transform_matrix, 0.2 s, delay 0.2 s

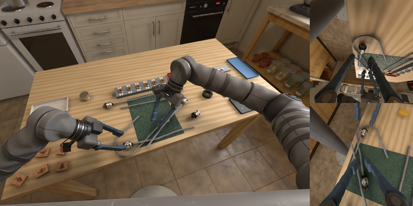R 413 -26 78, -37 40 -84, 74 68 0, 22. L 326 127 81, 12 -58 -81, 98 20 0, 44. Camera 95 -3 619, 61 -3 -79, -4 -100 0
right matrix: -0.567 0.736 -0.370 0.413 0.615 0.677 0.405 -0.026 0.548 0.002 -0.836 0.078; gripper: 0.022
left matrix: -0.167 0.979 0.118 0.326 0.790 0.204 -0.578 0.127 -0.590 -0.003 -0.807 0.081; gripper: 0.044

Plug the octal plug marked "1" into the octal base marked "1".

right matrix: -0.566 0.737 -0.369 0.402 0.619 0.676 0.400 -0.011 0.545 -0.002 -0.839 0.035
left matrix: -0.164 0.979 0.121 0.328 0.794 0.204 -0.572 0.109 -0.585 0.002 -0.811 0.037
